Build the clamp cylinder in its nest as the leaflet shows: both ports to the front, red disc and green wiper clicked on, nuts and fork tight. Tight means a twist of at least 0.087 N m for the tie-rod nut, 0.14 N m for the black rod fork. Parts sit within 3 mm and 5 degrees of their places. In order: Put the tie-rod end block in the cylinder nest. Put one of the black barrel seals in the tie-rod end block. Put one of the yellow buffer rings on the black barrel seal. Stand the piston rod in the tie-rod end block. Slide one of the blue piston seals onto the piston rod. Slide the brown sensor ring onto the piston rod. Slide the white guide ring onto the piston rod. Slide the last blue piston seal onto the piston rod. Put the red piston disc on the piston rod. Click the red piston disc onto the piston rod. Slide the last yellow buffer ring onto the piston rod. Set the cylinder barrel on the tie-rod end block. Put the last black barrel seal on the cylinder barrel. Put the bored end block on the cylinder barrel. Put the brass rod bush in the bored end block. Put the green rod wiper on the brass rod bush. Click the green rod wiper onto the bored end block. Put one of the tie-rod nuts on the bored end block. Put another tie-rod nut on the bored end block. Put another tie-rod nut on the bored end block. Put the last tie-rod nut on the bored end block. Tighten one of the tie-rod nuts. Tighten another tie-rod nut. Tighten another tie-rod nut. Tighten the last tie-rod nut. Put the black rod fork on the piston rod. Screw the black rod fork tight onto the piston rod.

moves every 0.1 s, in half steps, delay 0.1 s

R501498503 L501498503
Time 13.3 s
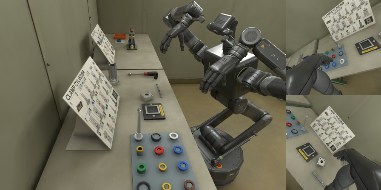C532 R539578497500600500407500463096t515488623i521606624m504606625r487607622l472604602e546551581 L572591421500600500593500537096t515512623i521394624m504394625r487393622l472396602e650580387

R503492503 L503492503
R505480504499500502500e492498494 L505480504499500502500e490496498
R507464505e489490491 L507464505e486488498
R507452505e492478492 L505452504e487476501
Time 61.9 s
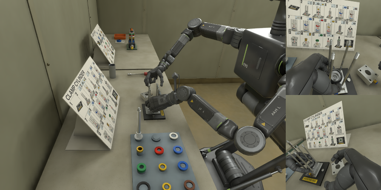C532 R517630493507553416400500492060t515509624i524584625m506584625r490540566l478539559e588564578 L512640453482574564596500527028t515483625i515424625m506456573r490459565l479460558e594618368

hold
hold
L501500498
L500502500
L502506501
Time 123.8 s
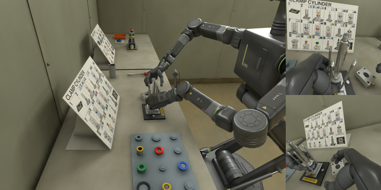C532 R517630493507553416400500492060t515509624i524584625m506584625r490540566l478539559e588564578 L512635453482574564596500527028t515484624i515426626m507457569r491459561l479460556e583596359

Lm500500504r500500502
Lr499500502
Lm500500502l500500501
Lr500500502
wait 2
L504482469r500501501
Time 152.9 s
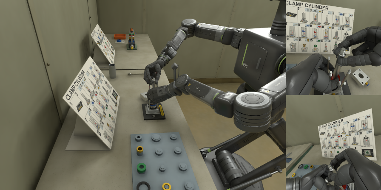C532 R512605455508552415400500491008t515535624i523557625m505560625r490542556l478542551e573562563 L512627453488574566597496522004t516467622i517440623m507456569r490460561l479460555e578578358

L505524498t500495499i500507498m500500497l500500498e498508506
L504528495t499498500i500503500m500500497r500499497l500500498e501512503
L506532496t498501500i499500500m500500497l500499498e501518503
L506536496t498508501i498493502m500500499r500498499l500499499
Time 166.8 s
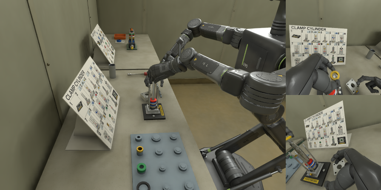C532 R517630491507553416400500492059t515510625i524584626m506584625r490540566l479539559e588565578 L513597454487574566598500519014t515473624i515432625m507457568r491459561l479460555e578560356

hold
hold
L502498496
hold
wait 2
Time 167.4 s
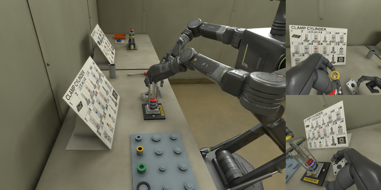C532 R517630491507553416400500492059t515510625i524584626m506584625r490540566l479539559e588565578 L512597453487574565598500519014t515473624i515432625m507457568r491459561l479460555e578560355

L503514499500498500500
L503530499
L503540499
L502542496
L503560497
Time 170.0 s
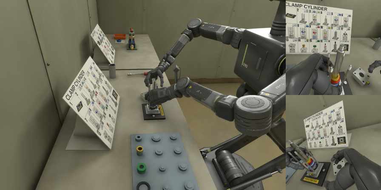C532 R517630491507553416400500492059t515510625i524584626m506584625r490540566l479539559e588565578 L513629453487574566598500520037t515489624i515418625m507457574r490460566l478461559e579580357

L507458423
L509456423
L506468446
hold
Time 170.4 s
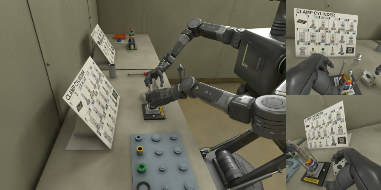C532 R517630491507553416400500492059t515510625i524584626m506584625r490540566l479539559e588565578 L514621439486574566598500520037t515489624i515418625m507457574r490460566l478461559e585574347

hold
hold
hold
L503454499
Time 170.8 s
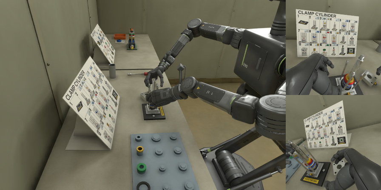C532 R517630491507553416400500492059t515510625i524584626m506584625r490540566l479539559e588565578 L514621438487574566598500520037t515489624i515418625m507457574r490460566l478461559e586572345

L503410499e499444497
L503384499e502428496
L503396499e503436499
L503430499
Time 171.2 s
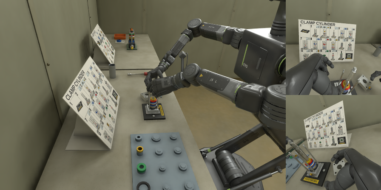C532 R517630491507553416400500492059t515510625i524584626m506584625r490540566l479539559e588565578 L514604438486574566598500520037t515489624i515418625m507457574r490460566l478461559e587564345

L501472498
hold
hold
hold
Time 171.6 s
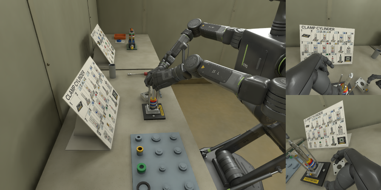C532 R517630491507553416400500492059t515510625i524584626m506584625r490540566l479539559e588565578 L514598438487574566598500520037t515489624i515418625m507457574r490460566l478461559e587559345

B504498500
B514494500
B528487501
B541482501
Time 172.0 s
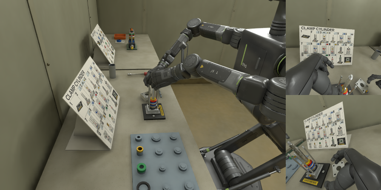C532 R515629492506553416400499492059t515510625i524584626m506584625r490540566l479539559e585565578 L511597439486574566598501520037t515489624i515418625m507457574r490460566l478461559e585559345

B548478502
B549478501
B545479501
B535484501
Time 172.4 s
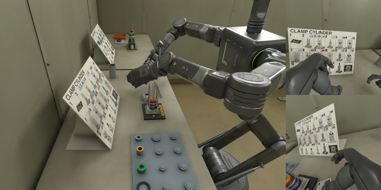C532 R492631500507553416400500492059t515510625i524584626m506584625r490540566l479539559e565565585 L488599447487574566598500520037t515489624i515418625m507457574r490460566l478461559e565559352

B520491501
hold
hold
hold
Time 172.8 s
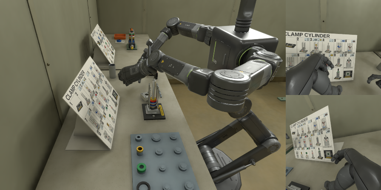C532 R485630502507553416400500491059t515510625i524584626m506584625r490540566l479539559e555565590 L481598449486574566598500521037t515489624i515418625m507457574r490460566l478461559e556559355

hold
hold
hold
hold
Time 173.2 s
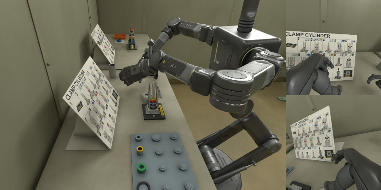C532 R485630502508553416400500491059t515510625i524584626m506584625r490540566l479539559e555565589 L481598449486574566598500521037t515489624i515418625m507457574r490460566l478461559e556559356

hold
hold
hold
hold
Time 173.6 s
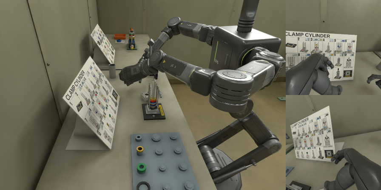C532 R485630502507553416400500491059t515510625i524584626m506584625r490540566l479539559e555565589 L482598449486574566598500521037t515489624i515418625m507457574r490460566l478461559e555559356

hold
Re493490495
Re489478491
Re484476487
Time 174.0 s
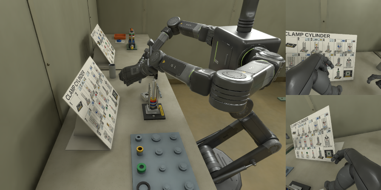C532 R485630502507553416400500491059t515510625i524584626m506584625r490540566l479539559e554564589 L481598449486574566598500521037t515489624i515418625m507457574r490460566l478461559e555559356

Re486476487
R503492497e488476488
R514458488e512474507
R525422478e532472522
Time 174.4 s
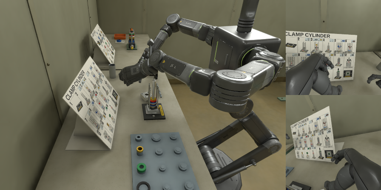C532 R485629502507553416400500491059t515510625i524584626m506584625r490540566l479539559e552559586 L481598449486574566598500521037t515489624i515418625m507457574r490460566l478461559e555559356

R529400473e537464520
R530396469
R533400473
R535406478
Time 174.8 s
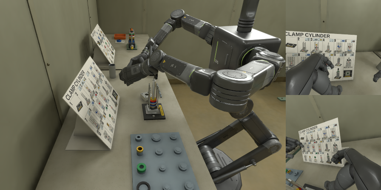C532 R491610497507553416400500492059t515510625i524584626m506584625r490540566l479539559e558552590 L482598449486574566598500521037t515489624i515418625m507457574r490460566l478461559e556559356

R530434487
R521464496
R512482503500502500500
R511484505e521524518
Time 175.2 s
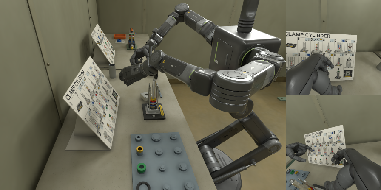C532 R496598495507553416400500492059t515510625i524584626m506584625r490540566l479539559e564543591 L482598449486574566598500521037t515489624i515418625m507457574r490460566l478461559e555559356

R518486503500498500500e528544525
R525484502e527540524
R525482502e523522517
R519484502e519514512
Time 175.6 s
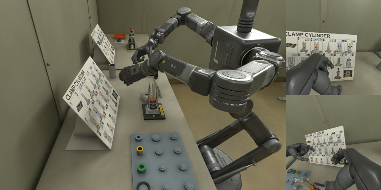C532 R499596496507553416400500492059t515510625i524584626m506584625r490540566l479539559e568549595 L481598449486574566598500521037t515489624i515418625m507457574r490460566l478461559e555559356

R517484501
R524486510
R547484533e565552532
R566482559e605576545
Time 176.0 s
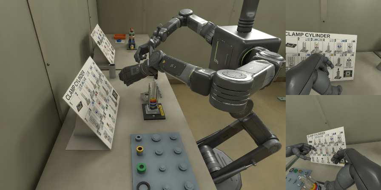C532 R503593498507553416400500491059t515510625i524584626m506584625r490540566l479539559e572552598 L481598448486574566598500521037t515489624i515418625m507457574r490460566l478461559e555559356

R569474577
R561464582
R548454581
R537450581
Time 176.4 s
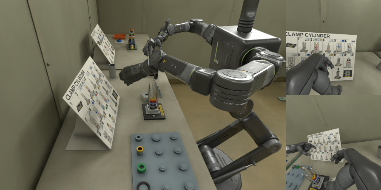C532 R515587514507553416400500492059t515510625i524584626m506584625r490540566l479539559e595566605 L482598449486574566598500521037t515489624i515418625m507457574r490460566l478461559e555559356

R531446585
R524452576
R515468546
R504486515
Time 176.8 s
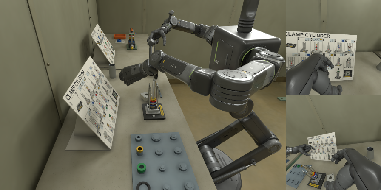C532 R521578530507553416400500492059t515510625i524584626m506584625r490540566l479539559e609576605 L482598449486574566598500521037t515489624i515418625m507457574r490460566l478461559e555559356

hold
hold
hold
hold
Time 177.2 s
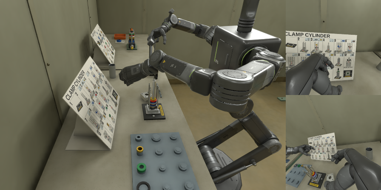C532 R521577531507553416400500491059t515510625i524584626m506584625r490540566l479539559e610576605 L482598449486574566598500521037t515489624i515418625m507457574r490460566l478461559e555559356

hold
R500498496
hold
R500498496
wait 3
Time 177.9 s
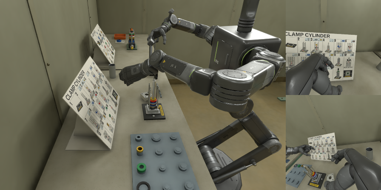C532 R521577530507553416400500491059t515510625i524584626m506584625r490540566l479539559e610576605 L482598449486574566598500521037t515489624i515418625m507457574r490460566l478461559e555559356

R502496496498500499500
R501492494494502498500
R501486492488504493500
R501478487479506489500
R500468485470508483500
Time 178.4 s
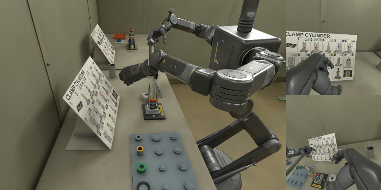C532 R521576529507548413400503493059t515510625i524584626m506584625r490540566l479539559e610576605 L482598449486574566598500521037t515489624i515418625m507457574r490460566l478461559e555559356

R499458482462508477500
R499450482455510472500
R496444485448512465500
R492438488439512459500
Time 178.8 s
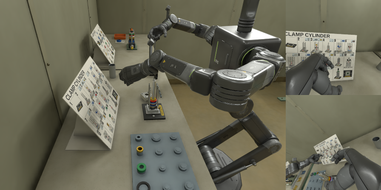C532 R521566526507520402402519497059t515510625i524584626m506584625r490540566l479539559e610576605 L482598449486574566598500521037t515489624i515418625m507457574r490460566l478461559e555559356

R490432493433512454500
R485428500427512447500
R481428509421512440500
R474432519415510433500
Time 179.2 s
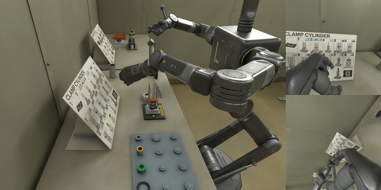C532 R517550526497472404413549488059t515510625i524584626m506584625r490540566l479539559e610575605 L482598449486574566598500521037t515489624i515418625m507457574r490460566l478461559e555559356

R469440528411508429500
R463450536406506425500
R458462543400504418500
R455476548397502415500
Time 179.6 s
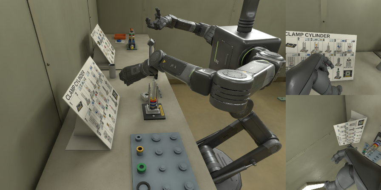C532 R509537533465429438444568453059t515510625i524584626m506584625r490540566l479539559e610574605 L482598449486574566598500521037t515489624i515418625m507457574r490460566l478461559e555559356

R455492550395500414500
R455508548392500412500
R457520545389500413500
R461530540387502413500
